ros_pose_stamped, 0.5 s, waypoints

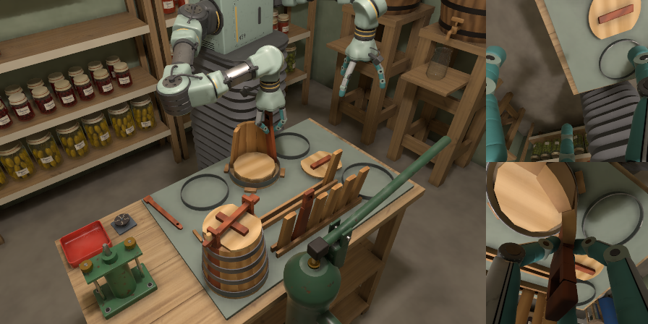R 400 -226 168, 0 4 -100, 20 98 4, 10, tips 0 -17 146, 9 6 144, -9 6 144. L 544 27 276, 0 0 -100, 0 -100 0, 142, tips 0 82 147, 71 -41 147, -71 -41 147. Base. Camera 1027 -977 856, -54 53 -65, 72 69 -4
right_pose: {position: {x: 0.3999, y: -0.2261, z: 0.1685}, orientation: {x: -0.101, y: -0.995, z: -0.020, w: 0.001}}
right_gripper: {position: 0.0098}
right_thumb: {thumb_x: 0.0000, thumb_y: -0.0169, thumb_z: 0.1462}
right_index: {index_x: 0.0093, index_y: 0.0062, index_z: 0.1441}
right_middle: {middle_x: -0.0085, middle_y: 0.0063, middle_z: 0.1442}
left_pose: {position: {x: 0.5440, y: 0.0267, z: 0.2763}, orientation: {x: -1.000, y: -0.002, z: 0.001, w: 0.000}}
left_gripper: {position: 0.1421}
left_thumb: {thumb_x: 0.0000, thumb_y: 0.0820, thumb_z: 0.1466}
left_index: {index_x: 0.0711, index_y: -0.0410, index_z: 0.1465}
left_middle: {middle_x: -0.0711, middle_y: -0.0410, middle_z: 0.1465}
base: {forward: 0.0000, left: 0.0000, turn_left: 0.000}

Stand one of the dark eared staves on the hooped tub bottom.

right_pose: {position: {x: 0.4001, y: -0.2262, z: 0.1642}, orientation: {x: -0.101, y: -0.995, z: -0.020, w: 0.000}}
right_gripper: {position: 0.0180}
right_thumb: {thumb_x: 0.0000, thumb_y: -0.0221, thumb_z: 0.1460}
right_index: {index_x: 0.0132, index_y: 0.0089, index_z: 0.1441}
right_middle: {middle_x: -0.0125, middle_y: 0.0089, middle_z: 0.1443}
left_pose: {position: {x: 0.5439, y: 0.0267, z: 0.2764}, orientation: {x: -1.000, y: -0.001, z: 0.000, w: 0.000}}
base: {forward: 0.0001, left: 0.0000, turn_left: 0.000}
